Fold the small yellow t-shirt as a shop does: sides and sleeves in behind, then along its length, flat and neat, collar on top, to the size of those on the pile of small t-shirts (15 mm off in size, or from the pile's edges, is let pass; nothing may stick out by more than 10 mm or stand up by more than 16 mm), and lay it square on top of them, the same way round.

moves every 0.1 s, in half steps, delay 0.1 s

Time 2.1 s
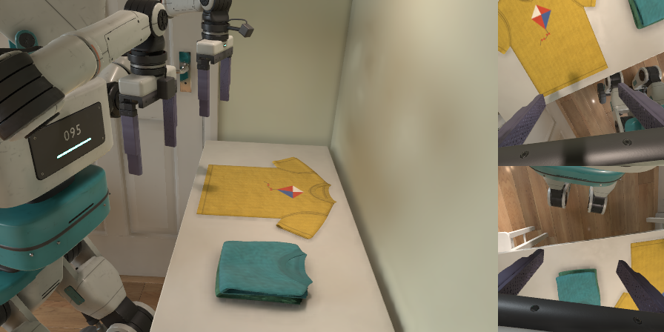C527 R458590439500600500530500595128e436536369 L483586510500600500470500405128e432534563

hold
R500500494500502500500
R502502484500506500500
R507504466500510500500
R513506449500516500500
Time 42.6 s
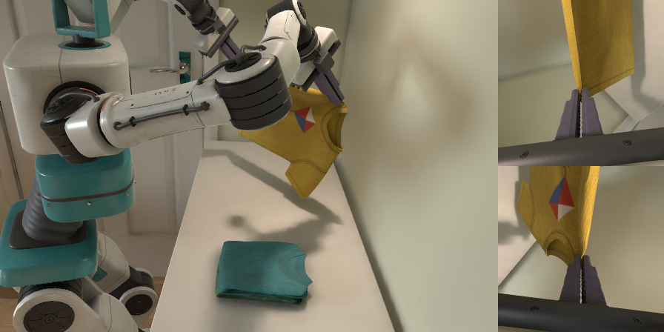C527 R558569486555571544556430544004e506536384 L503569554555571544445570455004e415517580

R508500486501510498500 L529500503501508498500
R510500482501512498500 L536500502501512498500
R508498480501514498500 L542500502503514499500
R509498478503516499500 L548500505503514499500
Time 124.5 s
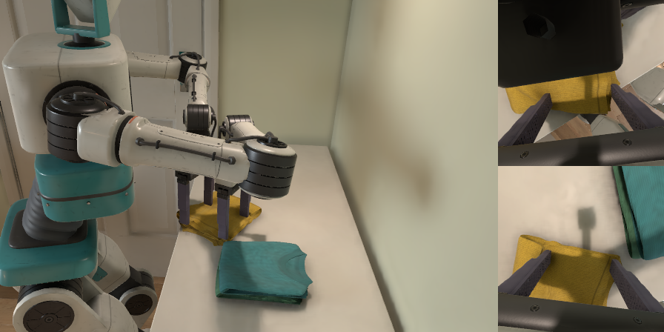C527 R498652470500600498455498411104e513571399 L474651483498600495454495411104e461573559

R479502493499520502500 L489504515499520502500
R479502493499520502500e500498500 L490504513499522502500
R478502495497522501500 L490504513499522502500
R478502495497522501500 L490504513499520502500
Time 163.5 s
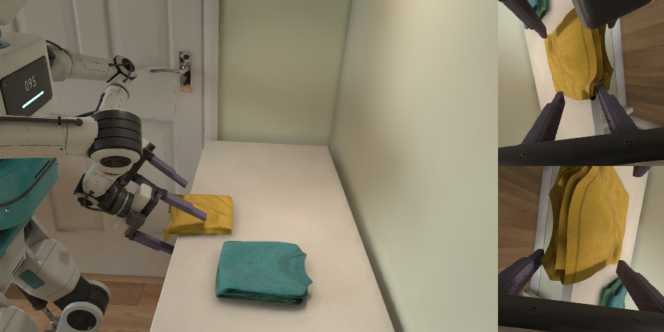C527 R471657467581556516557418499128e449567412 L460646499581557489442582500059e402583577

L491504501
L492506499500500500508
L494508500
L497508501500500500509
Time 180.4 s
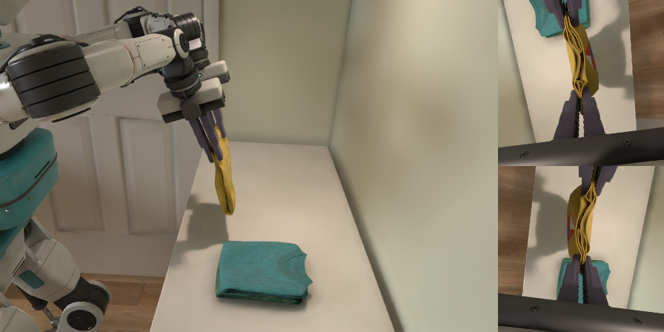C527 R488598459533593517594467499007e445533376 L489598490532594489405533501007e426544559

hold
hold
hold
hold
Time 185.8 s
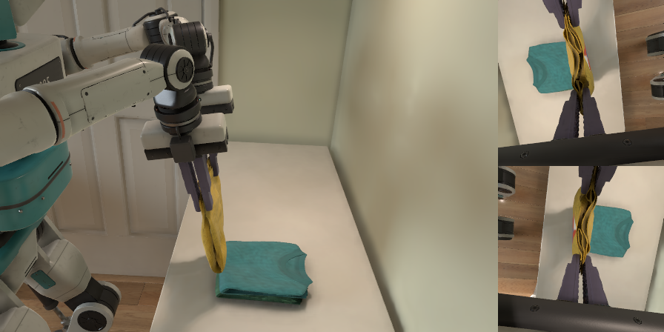C527 R487598409518597517598482498007e432540336 L487598440517598489401517502007e451540517

R476500510500498500500 L474500511 B514500494
R474500511 L472500510500498500500 B514500493
R474500511499496502500 L470502509501498503500 B515500492
R472500510e493490497 L468500510501498503500 B516500492
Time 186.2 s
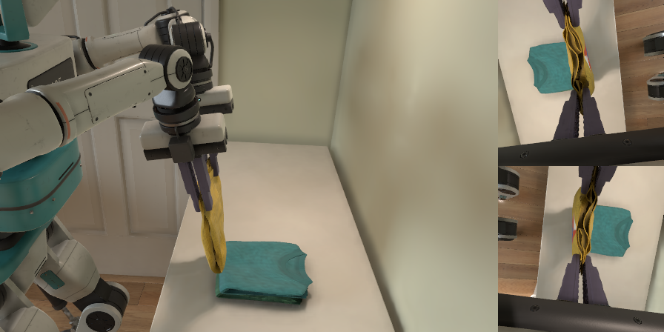C527 R486598409518597517598482497007e435540334 L487598440517598489402518502007e458539520

R472502510 L469500511500496500500 B516500492
R471500512500496500500 L469500513500496500500 B516500492
R471498512 L467500512e494488515 B516500492
R471500512502496501500 L469500513501496503500 B517499492
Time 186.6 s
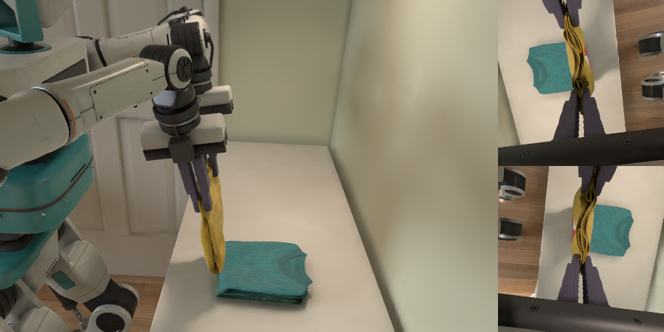C527 R486598409518597517598482498007e437539332 L487598439517598489402518503007e466538521

R470500514 L469500513 B517499492
R471500512499496502500 L467500512499498502500 B517500492
R470500514 L466500514500496500500 B517500492
R470500516500496500500 L468500515 B517500492
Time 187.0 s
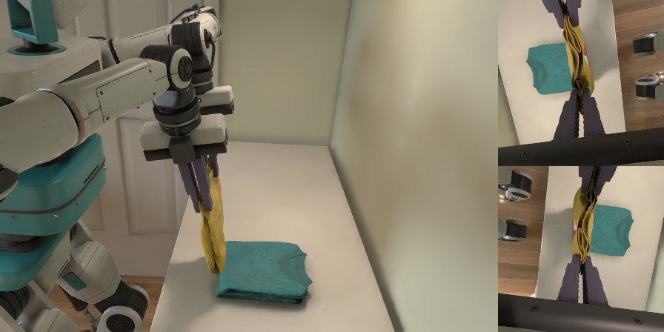C527 R486598409518597517598483498007e441539330 L487598439517598489401517502007e474537522

R473500513 L467500512500498500500 B516500492
R474500511500498500500 L469500513499496502500 B516500492
R473500513499496502500 L469500513 B516500493
R473500513 L471500512502498501500 B515500493
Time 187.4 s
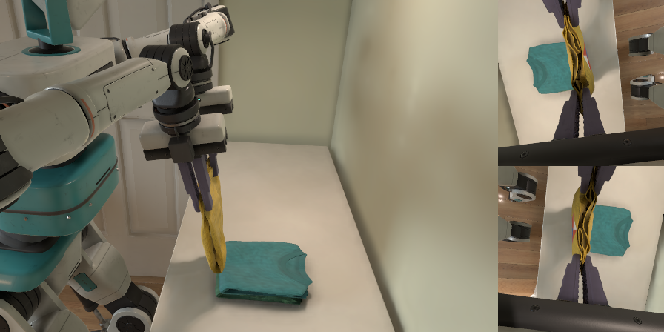C527 R487598409518597517598482497007e445538329 L487598440517598489402517502007e482536522

R476500512502496501500 L474500511502498501500 B514500493
R476500512 L472500510500496500500 B514500493
R476500510500498500500 L474500511 B513500494
R479500509 L476500510499498502500 B512500494
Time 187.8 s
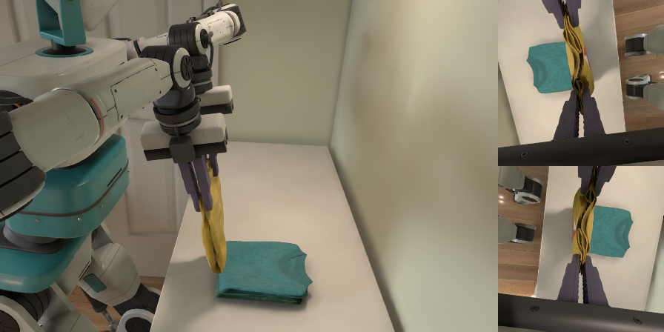C527 R487598409518597518598482497007e449538327 L487598440517598489402518502007e489535521

R481498509499498502500 L476498510501498503500 B512500494
R483500510500496500500e500490504 L479500509502498501500 B511500495
R485502509 L484500508500498500500 B509500496
R484500506500498500500 L484500508500498500500 B508500496
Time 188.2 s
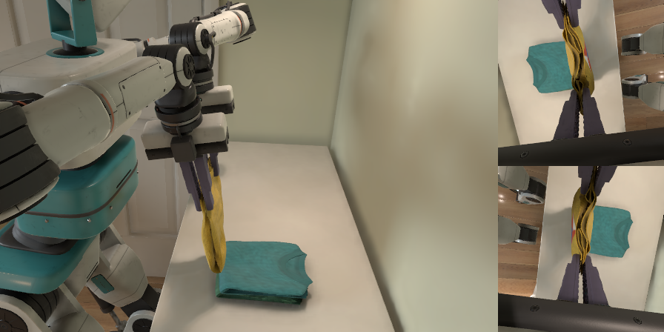C527 R487598410518597517598482498007e452536327 L487598440517598489401517502007e495534520

R486498507 L484500506 B507500496
R491500505499498502500 L487500505500498500500 B507500497
R491500505 L490500504 B505500498
R494500504500498500500 L494500504 B504500498
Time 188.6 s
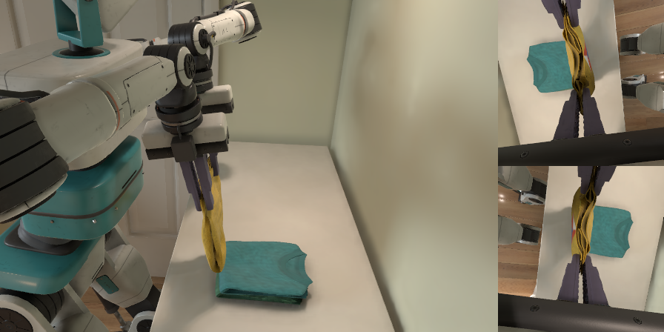C527 R487598410517597517598483498007e454535326 L487598440517598489402518502007e499533519

R497500503 L494500504e497492503
R499500502 L497500503501498503500 B502500499
R499500502
L502500501500500500500
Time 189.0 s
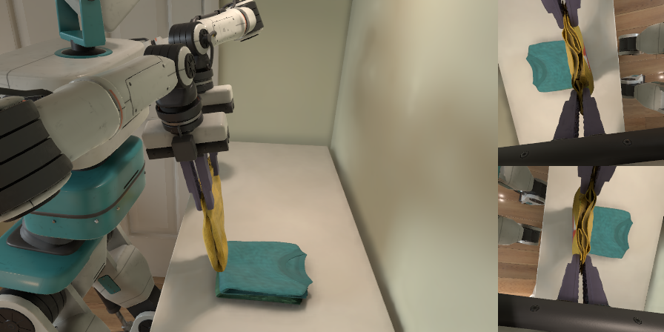C527 R487598410518597517598482499007e455535326 L487598441517598490401517501007e500532519

R499500502 L499500502
hold
hold
hold
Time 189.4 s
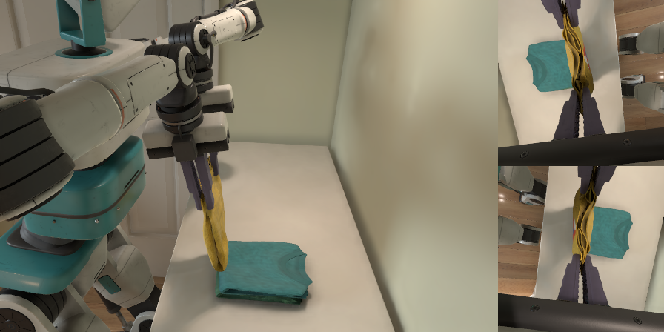C527 R487598410518597517598482499007e455535327 L487598441517598489401517502007e500532519

L500500500
hold
hold
hold
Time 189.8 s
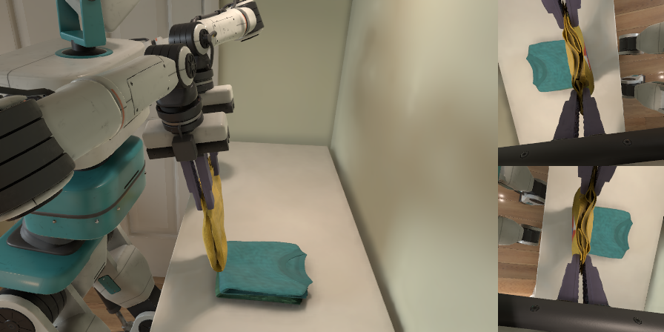C527 R487598410518597517598482499007e455535327 L487598441517598489401517501007e500532519

hold
hold
hold
R500502500 L500502500
R500506500 L500506500
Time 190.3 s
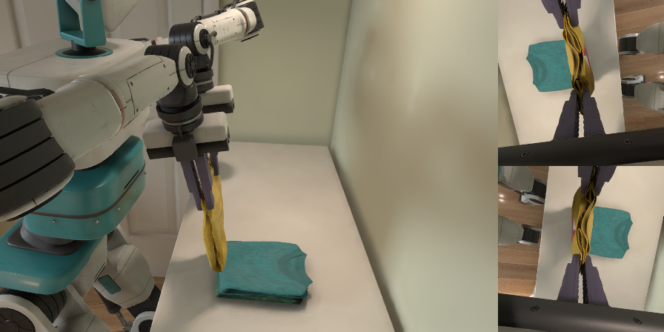C527 R487598410518597517598482499007e455535326 L487598441517598489401517501007e500532519

R500510500 L500510500
R500514500499500502500 L500514500
R499516502 L500516500499500502500
R499518502501500503500 L500518500
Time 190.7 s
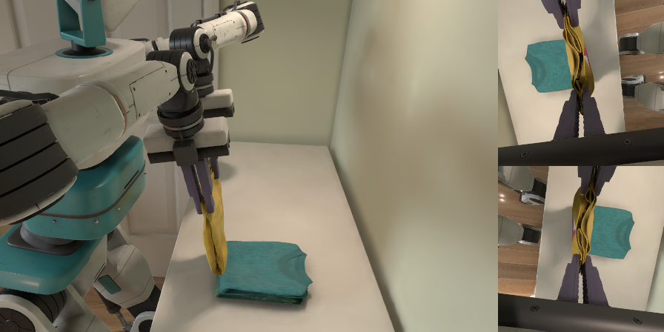C527 R487601410517597517599483499007e456535327 L487601441517598489401517501007e500533519

R502518501 L502518501501500503500
R503518499501500503500 L502516501501500503500
R506516500500500504500 L506514500500500504500
R511512500500500506500 L510514502500500506500
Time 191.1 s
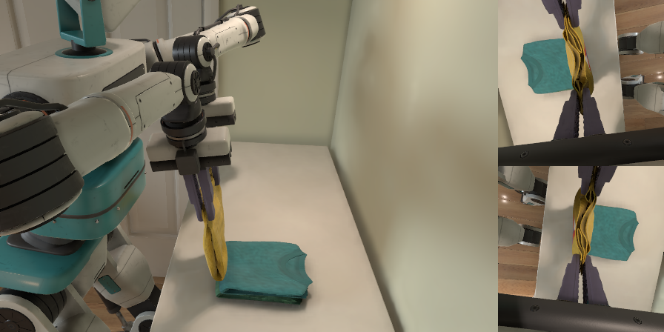C527 R488605411515597517599485499007e457537326 L488604441515598490401515501007e501535519

R515510500499500508500 L517512501499500508500
R520510499499500508500 L520508499501500509500
R522510500501500507500 L522508500501500509500
R522510500501500507500 L523510501500500506500
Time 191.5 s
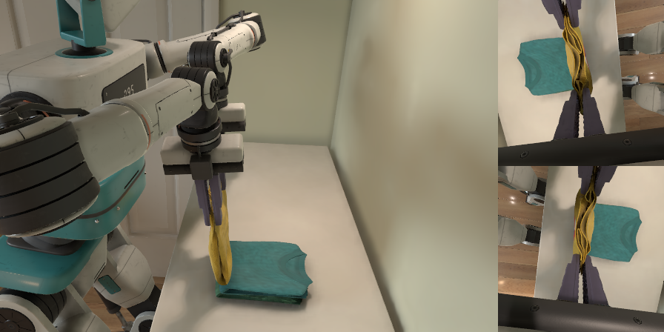C527 R491607411509598517600491499007e460539328 L492607441509599490400509501007e502539521

R522510500499500508500 L522510500500500506500
R522508500499500508500 L519510501499500508500
R520508499500500506500 L519510501501500509500
R517510501501500507500 L520510499501500507500
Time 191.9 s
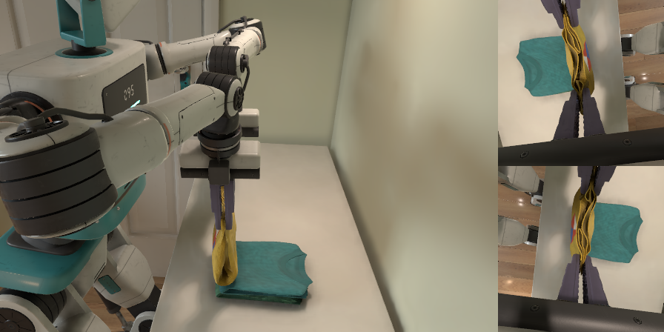C527 R496609411503598517600497499007e463541330 L496609441503599489400503501007e503542523

R517510501501500507500 L518508499500500506500
R520510499500500506500 L518510499500500506500
R520510499500500506500 L519510501500500506500
R520510499500500506500 L519510501500500506500
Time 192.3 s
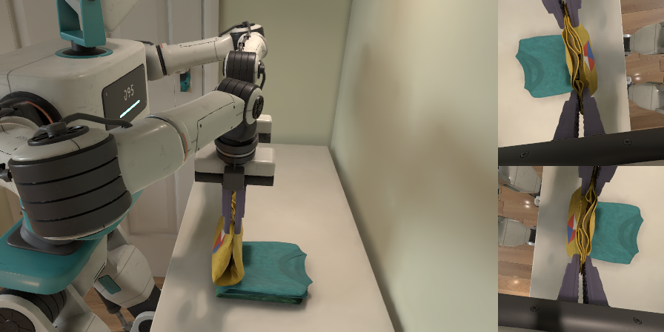C527 R500611411498598517600502499007e466542332 L500611441498599490400498502007e503545523

R518510499499500508500e515502515 L518510499501500509500
R517510501499500508500e515502515 L518510499501500509500
R517510501501500507500e512504512 L519510501500500506500
R517510501501500507500 L517512501500498506500
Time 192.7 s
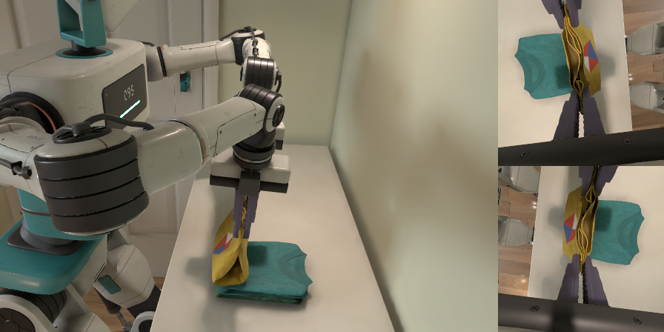C527 R504614411492598517600508499007e470543335 L505613441492599490400492502007e504548523

R517512501500500506500 L517512501501498507500
R517514501500500506500 L517512501501500507500
R517512501500500506500 L517512501499500508500
R518512499500500506500 L517512501499500508500
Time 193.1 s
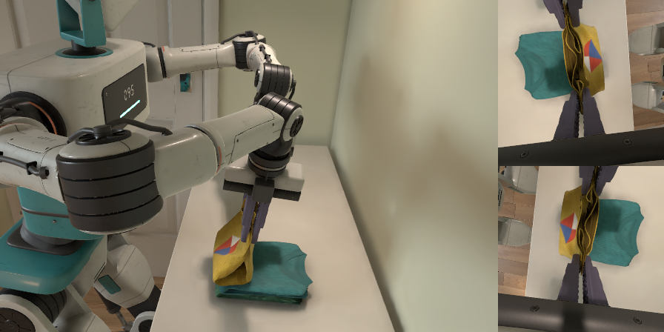C527 R508616411487598517599513499007e473545338 L508616441487599490401487501007e505551522

R515512500501500509500 L517512501500500506500
R513512499 L513512499500500506500
R513510499500500504500 L512510498500500504500e502500490
R511508500500500504500 L511508500500500504500
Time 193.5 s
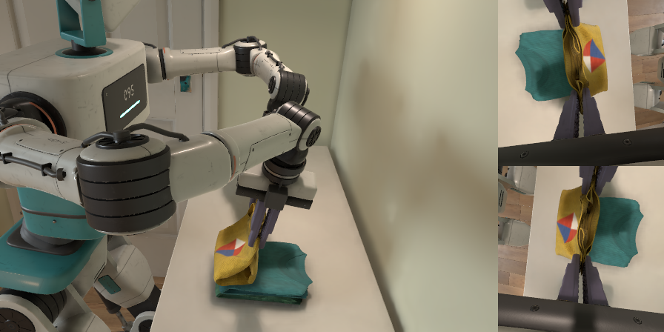C527 R511619411483597518598518499007e475547340 L512619441481598490402481501007e505554521

R506506500498500504500 L509504499
R504504500 L504504500
hold
hold
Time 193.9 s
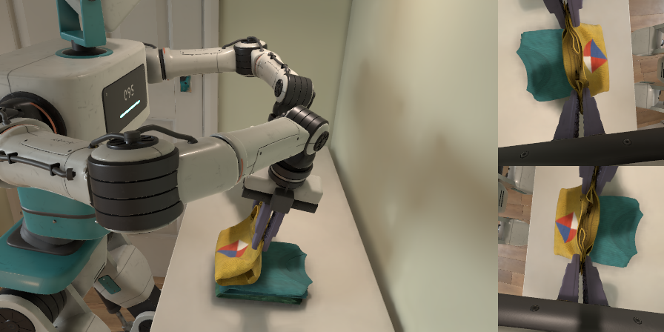C527 R513620411480597517598520499007e477548342 L513620441480597490402480501007e505554520

hold
R500500500501500503500 L500500500499500502500
hold
hold
hold
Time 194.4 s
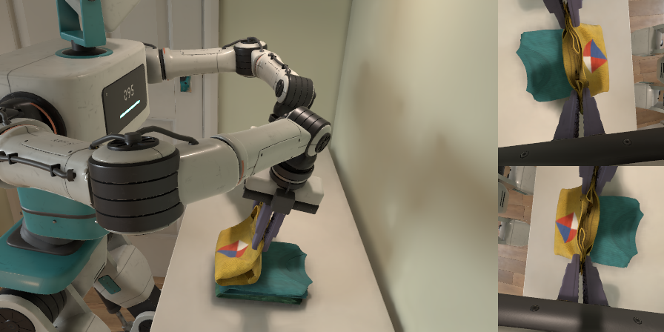C527 R513620411479596518598521499007e477549342 L513620441479597489402479501007e505554520

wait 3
R502500501 L502502501
R504502500 L504504502501500503500
R508506501499500502500 L508508501
R513510501500500504500 L512510498500500504500
R515514500500500506500 L515512500500500506500
